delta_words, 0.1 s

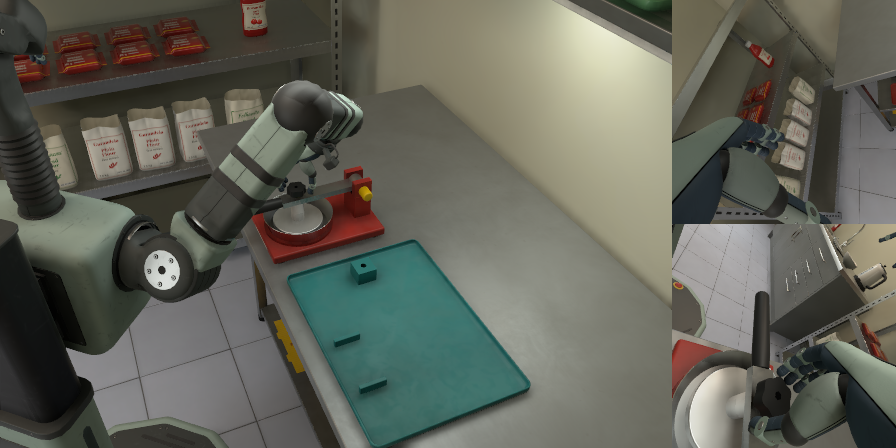R -88 786 1074, 1 100 1, -97 0 23, 48, tips 13 9 104, 18 70 105, 3 70 105, -10 70 103. L -651 595 1233, 0 100 0, -33 0 -94, 81, tips 13 10 103, 18 -89 104, 3 -89 105, -11 -90 102. Base. Camera 915, 0 64 77, 100 1 0

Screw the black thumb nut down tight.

R down 1 near 1 tipnear 1 ccw 28 open 1t500500500i500500500m500500500r500500500 L right 0 tipaway 0 B500500500
